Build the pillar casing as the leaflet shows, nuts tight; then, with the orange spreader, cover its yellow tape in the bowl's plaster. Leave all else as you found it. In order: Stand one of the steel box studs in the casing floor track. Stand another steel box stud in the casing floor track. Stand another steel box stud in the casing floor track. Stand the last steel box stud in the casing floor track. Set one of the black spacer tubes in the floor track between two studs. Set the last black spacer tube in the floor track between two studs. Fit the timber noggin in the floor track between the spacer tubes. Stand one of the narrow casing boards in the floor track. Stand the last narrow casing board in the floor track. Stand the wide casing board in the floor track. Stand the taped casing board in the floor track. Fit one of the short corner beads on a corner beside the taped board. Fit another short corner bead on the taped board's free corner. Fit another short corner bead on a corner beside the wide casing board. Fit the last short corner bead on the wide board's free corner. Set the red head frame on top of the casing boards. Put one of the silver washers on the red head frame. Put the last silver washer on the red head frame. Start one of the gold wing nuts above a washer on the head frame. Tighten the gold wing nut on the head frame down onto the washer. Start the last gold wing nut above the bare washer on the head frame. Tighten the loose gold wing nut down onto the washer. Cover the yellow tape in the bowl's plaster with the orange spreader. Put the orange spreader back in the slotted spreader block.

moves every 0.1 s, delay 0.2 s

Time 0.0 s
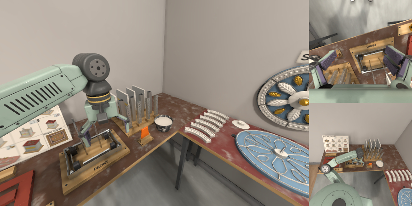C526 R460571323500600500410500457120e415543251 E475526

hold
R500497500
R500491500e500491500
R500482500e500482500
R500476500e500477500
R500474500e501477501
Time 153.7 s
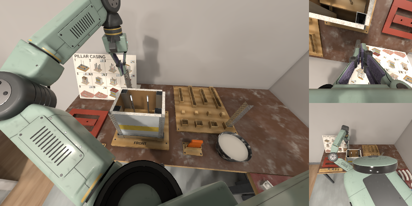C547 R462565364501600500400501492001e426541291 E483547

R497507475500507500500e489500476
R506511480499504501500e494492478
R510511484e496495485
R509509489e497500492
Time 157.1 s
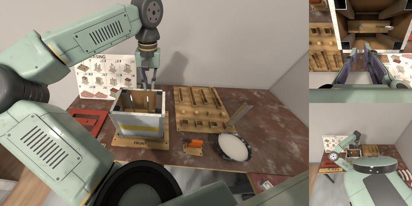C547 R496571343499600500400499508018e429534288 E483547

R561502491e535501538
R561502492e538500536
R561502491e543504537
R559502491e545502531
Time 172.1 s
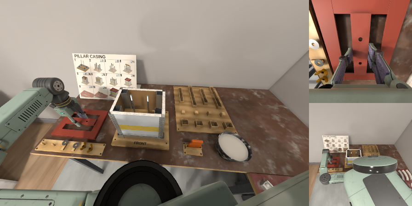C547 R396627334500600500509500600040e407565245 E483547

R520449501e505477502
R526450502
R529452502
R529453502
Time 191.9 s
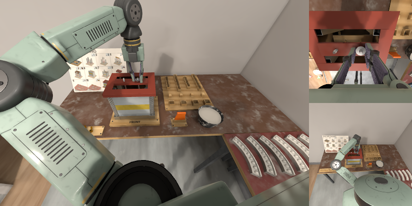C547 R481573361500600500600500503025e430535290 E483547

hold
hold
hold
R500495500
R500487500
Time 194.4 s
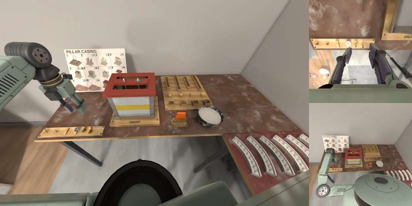C547 R408596328500600500600500503048e410551240 E483547

R478526489
R483521492
R487515494
R492510496
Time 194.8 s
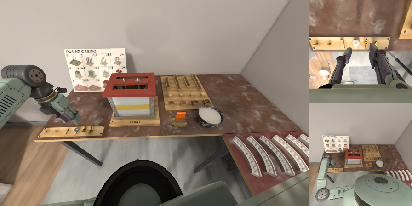C547 R399608323501600500600499503048e408559234 E483547

R496505498
hold
R499500500
hold
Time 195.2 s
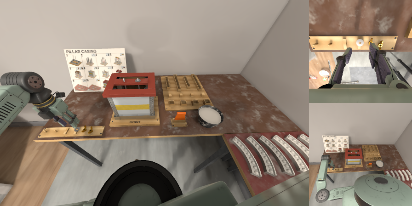C547 R395613321500600500600500503048e408562233 E483547

R500500500
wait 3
R499506501500500500492
R499514503
R499522503
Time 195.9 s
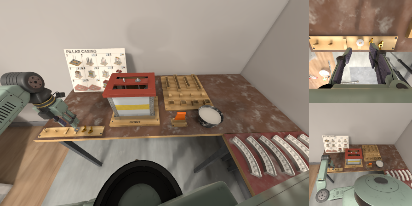C547 R394613321500600500600500503048e408562233 E483547

R499526503
R500524502
R500519501
R500513500
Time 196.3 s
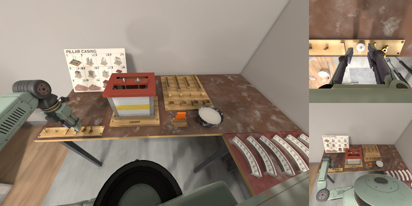C547 R394623323500600500600500503040e407566233 E483547

R500508500
hold
hold
R500500500500500500479
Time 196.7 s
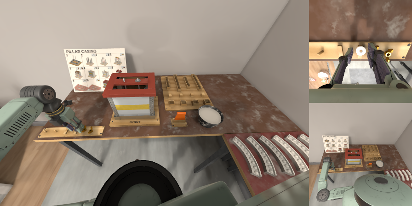C547 R394628323500600500600500503041e407568233 E483547

hold
hold
hold
hold
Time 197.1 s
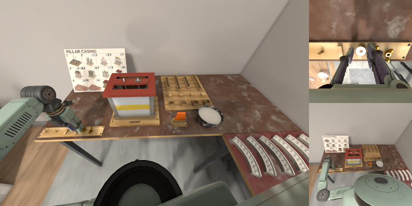C547 R394628323500600500600500503037e407569233 E483547

hold
hold
hold
hold
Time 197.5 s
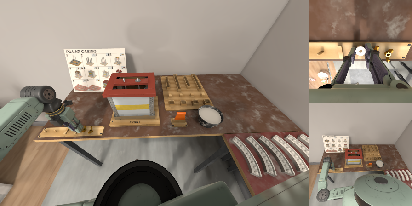C547 R394628323500600500600500503025e407569233 E483547

hold
R500491500
R501482500
R504470501
R508463504
R518460509
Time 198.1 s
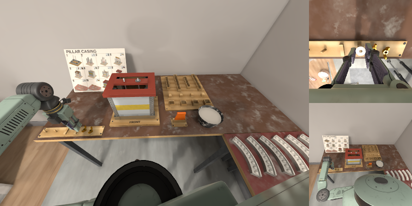C547 R394622323500600500600500503025e407567233 E483547

R527461513
R531462515
R532462515
R532461515
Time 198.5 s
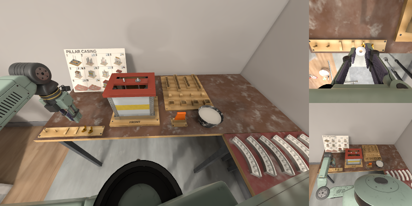C547 R403605327500600500600500503025e408558237 E483547

R532461515
R532461516
R532461516
R534462516
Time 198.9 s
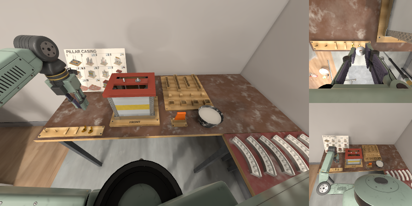C547 R417589333500600500600500503025e411548244 E483547

R536465517
R540473519
R542482521
R544488522
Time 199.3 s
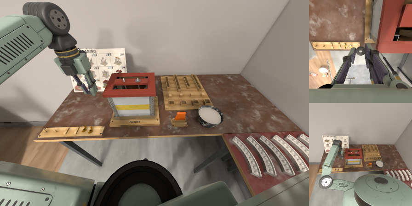C547 R432573341500600500600500503025e415538254 E483547

R544492521
R541495519e507503532
R535498517e504509530
R527500513e506504522
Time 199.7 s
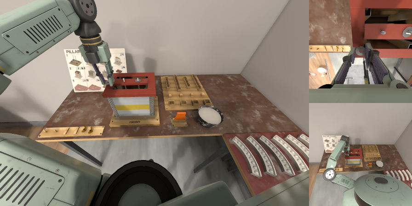C547 R451568350500600499600500503025e421532267 E483547

R522500510e507498515
R514501507e504499509
R507503504
hold
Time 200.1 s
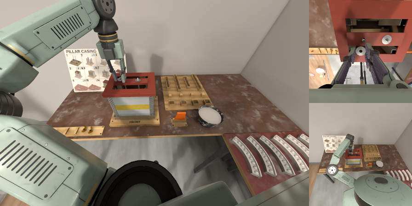C547 R461568354500600500600500503025e424533277 E483547

hold
hold
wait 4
R500501507
R500501513
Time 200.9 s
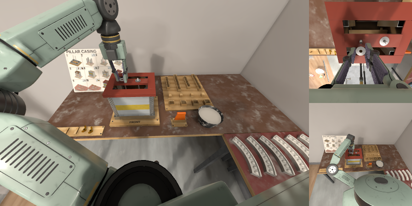C547 R463568355500600500600500503025e424534278 E483547

R500501513
R500501509
R500501505
hold
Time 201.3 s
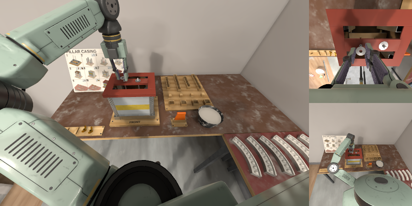C547 R463569359500600499600500503025e425534282 E483547

R500504500
R500507500
R499509500
R500509500
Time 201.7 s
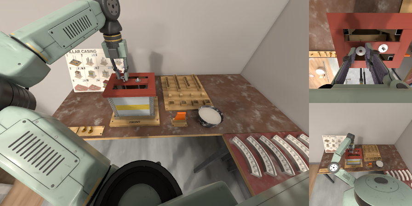C547 R463570361500600500600500503025e426534283 E483547

R500506500
hold
hold
hold
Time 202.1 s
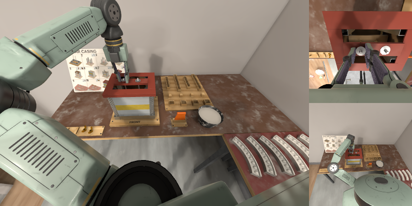C547 R463573361500600500600500503025e425536282 E483547

R500500500500500500510
R500500500500500500509
hold
hold
R500495500
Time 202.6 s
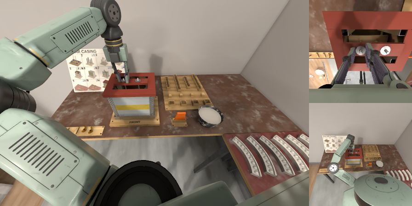C547 R463573361500600500600500503030e425536282 E483547

R500486500
R499478499
R496474496
R489480489
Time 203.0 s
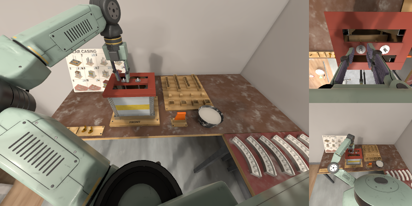C547 R463572361500600500600500503034e425535283 E483547

R478492480
R467504471
R459509464
R455511459
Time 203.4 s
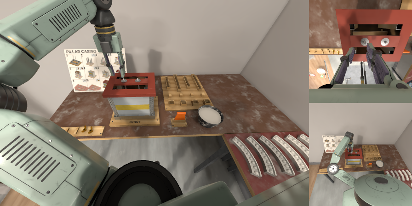C547 R458563356500600500600500503034e425532278 E483547

R453511457
R458514462
R466519469
R474529477
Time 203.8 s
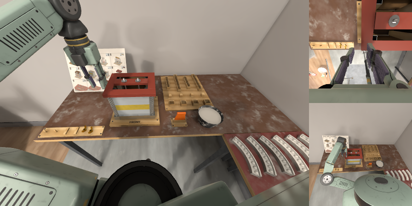C547 R439567339500600501600500503034e416538258 E483547

R482542484
R486553488e495515475
R488555490e497513476
R488552489
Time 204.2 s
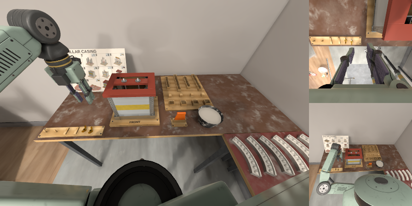C547 R427580329500600500600500503034e411547244 E483547

R490547491
R492538493
R494530494
R495521495
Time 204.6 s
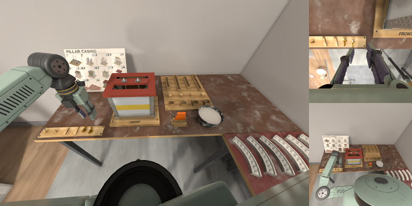C547 R422602324500600500600500503034e409555236 E483547

R497514497
R499507499
hold
hold
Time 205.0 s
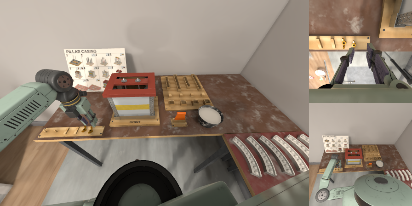C547 R420612322500600500600500503034e408560233 E483547

R500500500
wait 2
R494505499501499500488
R489512497501498500500
R486521496500497500500
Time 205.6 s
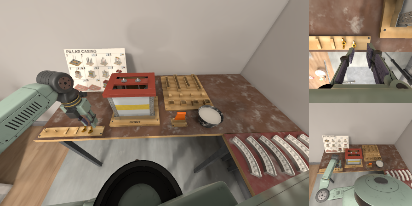C547 R420613322500600500600500503034e408560233 E483547

R486526496
R491527498
R496522499
R499515500
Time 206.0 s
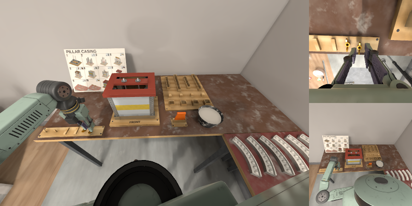C547 R415621321500600500600500506022e408565231 E483547

R500509500
R500504500
hold
R500500500500499500500
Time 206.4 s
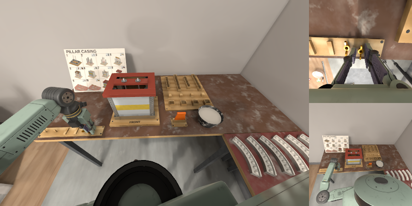C547 R414628321500600500600500506022e408568230 E483547

R500500500500499500486
hold
hold
hold
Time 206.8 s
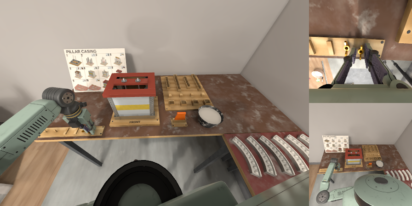C547 R414628321500600500600500507021e408568230 E483547

hold
hold
R500500500500500500495
hold
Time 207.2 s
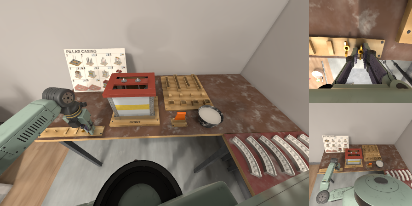C547 R414628321500600500600500507013e408568230 E483547

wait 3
R500491500
R501480500
R503465501500501500500
R508453504500502500500
R513449507500502500500
